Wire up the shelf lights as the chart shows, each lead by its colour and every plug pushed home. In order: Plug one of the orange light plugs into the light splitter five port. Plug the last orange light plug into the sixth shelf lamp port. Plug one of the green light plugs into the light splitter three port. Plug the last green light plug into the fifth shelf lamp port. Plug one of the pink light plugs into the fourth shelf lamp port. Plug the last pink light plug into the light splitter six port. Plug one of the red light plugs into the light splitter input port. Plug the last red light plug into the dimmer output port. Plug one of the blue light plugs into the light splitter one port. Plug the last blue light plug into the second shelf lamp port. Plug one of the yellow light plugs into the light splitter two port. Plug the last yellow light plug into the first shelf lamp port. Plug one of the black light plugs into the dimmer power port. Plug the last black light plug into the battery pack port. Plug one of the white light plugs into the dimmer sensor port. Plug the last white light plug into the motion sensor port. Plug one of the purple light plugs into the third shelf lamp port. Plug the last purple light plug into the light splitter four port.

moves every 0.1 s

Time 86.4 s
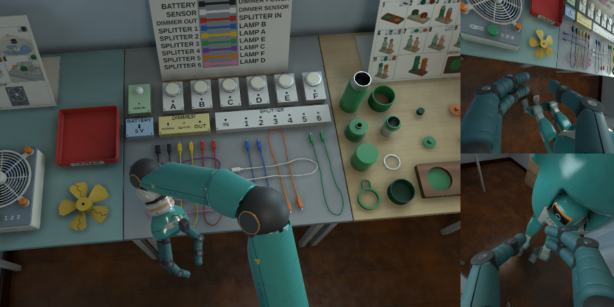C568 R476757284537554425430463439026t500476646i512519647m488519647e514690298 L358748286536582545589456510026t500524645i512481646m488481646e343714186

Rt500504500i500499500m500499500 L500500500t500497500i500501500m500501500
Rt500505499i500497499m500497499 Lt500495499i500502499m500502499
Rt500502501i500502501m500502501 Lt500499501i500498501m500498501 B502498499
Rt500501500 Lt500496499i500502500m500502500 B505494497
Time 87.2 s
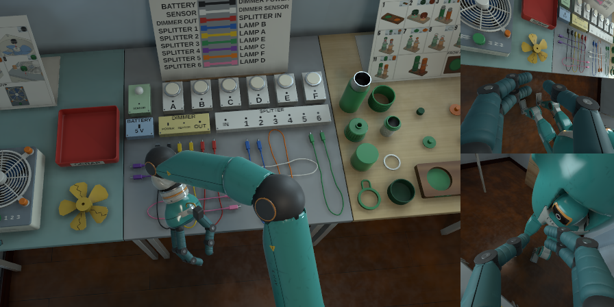C568 R484757292535555424429463440021t500480645i512518647m488518647e521690304 L367748297537582544589456507018t500518645i512483646m488483646e347714196

B520472488
R501500501 B522469486
B524467485
B525465484
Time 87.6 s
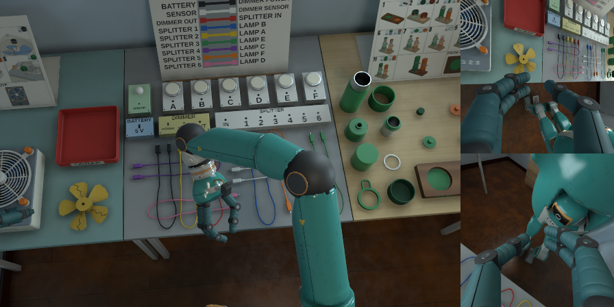C568 R499757306532555422426463444021t500480645i512518647m488518647e535690315 L382748315539582543590456504021t500519645i512482647m488482647e357714214

B526464484
B527463483
B527463483
B527463483
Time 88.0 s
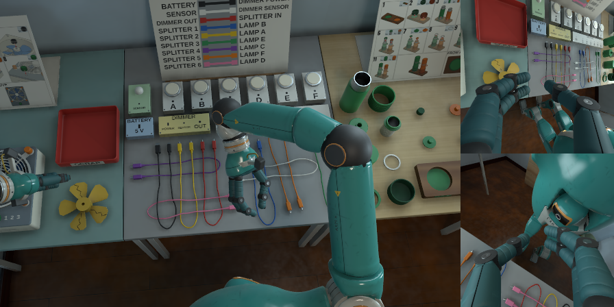C568 R517757321528554421423463448021t500480645i512518647m488518647e553690328 L400748336541582541590456499021t500519645i512482647m488482647e371714236

B526463484
B525465484
B524467485
B522470486
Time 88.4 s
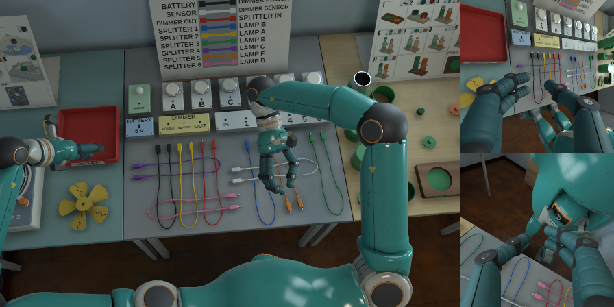C568 R532757332524554420421463451021t500480645i512518647m488518647e571690339 L416748353542582539590456495021t500519645i512482647m488482647e384714257

B519473488
B517476490
B515480491
B511485493
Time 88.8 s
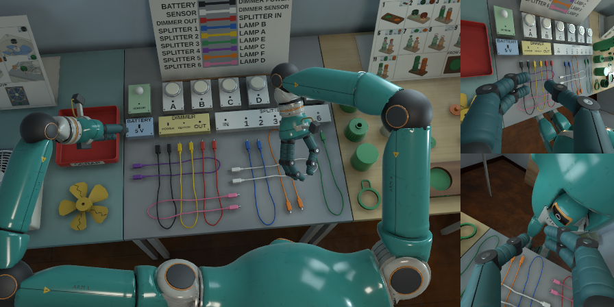C568 R546757341521554419419463454021t500480645i512518647m488518647e584690347 L431748366544582537589456492021t500519645i512482647m488482647e394714270

B508489495
B505494497
hold
hold
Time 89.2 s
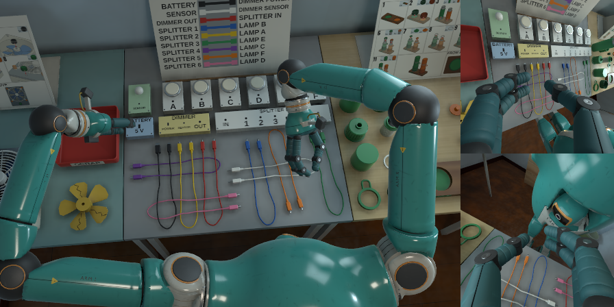C568 R549757343521554419419463454021t500480645i512518647m488518647e588690349 L434748369544582537589456491021t500519645i512482647m488482647e397714274

hold
hold
hold
hold
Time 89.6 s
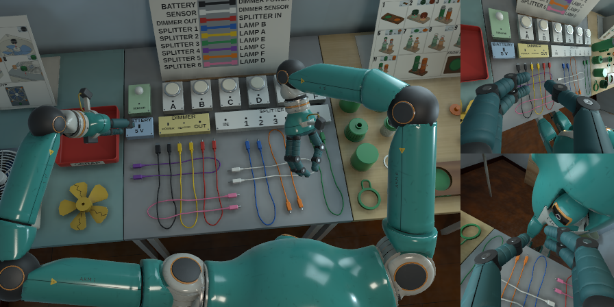C568 R548757343521554419419463454021t500480645i512518647m488518647e588690349 L433748369544582537589456491021t500519645i512482647m488482647e397714274

hold
R500509500e504507505
R502519499e507516511
R503531499e511526516
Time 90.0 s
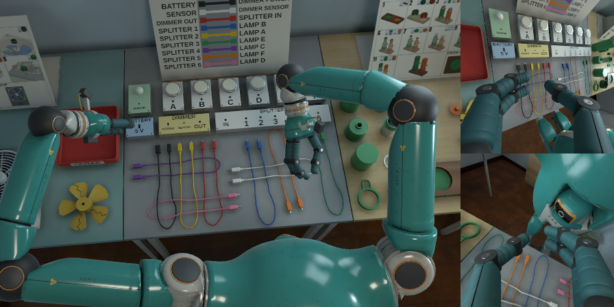C568 R549761343521554419419463454021t500480645i512518647m488518647e589694351 L433748369544582537589456491021t500519645i512482647m488482647e397714274

R503541500e508529516
R503548500
R503551499
R504552498
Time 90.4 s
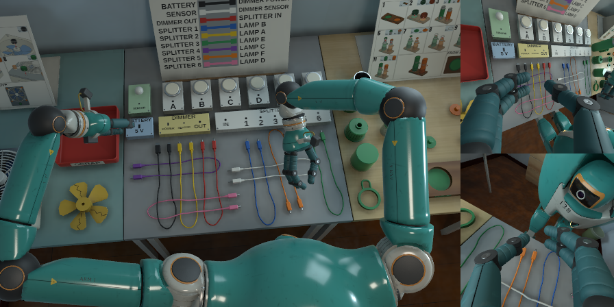C568 R550784342521554419419463454021t500480645i512518647m488518647e590707358 L433748369544582537589456491021t500519645i512482647m488482647e397714274

R504552498
R503548499
R503542499
R502531499e501525506
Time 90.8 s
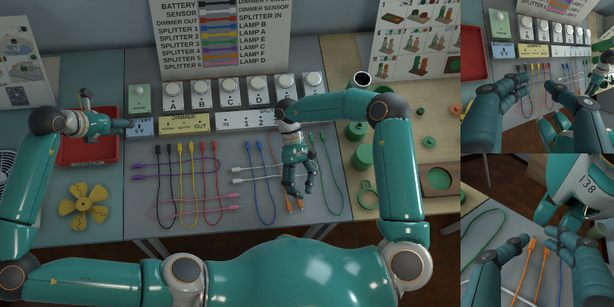C568 R552804341521554419419463454021t500480645i512518647m488518647e588720362 L433748369544582537589456491021t500519645i512482647m488482647e397714274

R501520500e504519504
R501510501
hold
hold
hold
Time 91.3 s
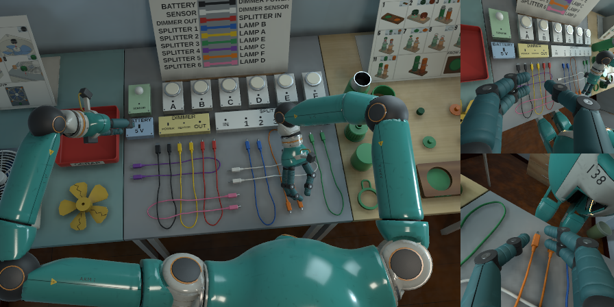C568 R552808342521554419419463454021t500480645i512518647m488518647e589725363 L433748369544582537589456491021t500519645i512482647m488482647e397714274

R500505499
R499511497
R499513498t500504499i500497499m500497499
R500511499t500503500i500497500m500497500
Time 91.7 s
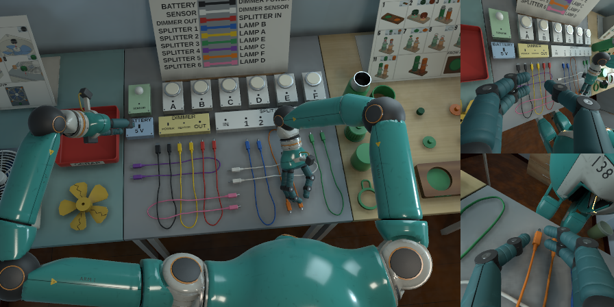C568 R552812341521554419419463454019t500482645i512517646m488517646e588728364 L433748369544582537589456491021t500519645i512482647m488482647e397714274

R500510498t500504500i500495500m500495500
R499508496t500504500
Rt500504500i500495500m500495500
Rt500503501i500495500m500495500
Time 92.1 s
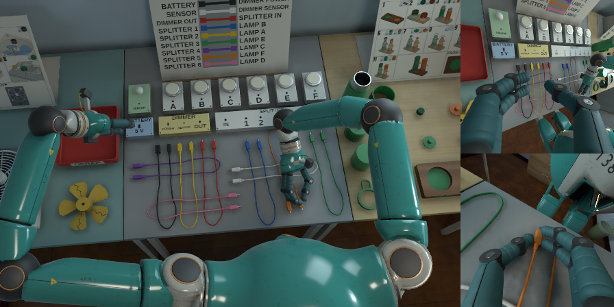C568 R552814340521554419419463454008t500487645i512512647m488513647e587730364 L433748369544582537589456491021t500519645i512482647m488482647e397714274

Rt500503501i500495500m500495500
Rt500498501i500495500m500500499
Ri500495500m500500499
Rt500501500i500499500m500497499
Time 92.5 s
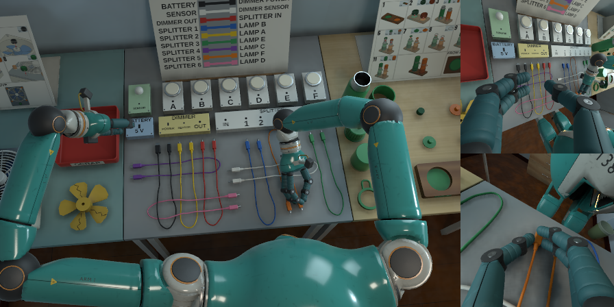C568 R552814340521554419419463454005t500488645i512507647m488513647e587730364 L433748369544582537589456491021t500519645i512482647m488482647e397714274

R500502500t500510496i500494497m500490497
Rt500519491i500488493m500483493
Rt500523487i500484491m500478490
R500501500t500520489
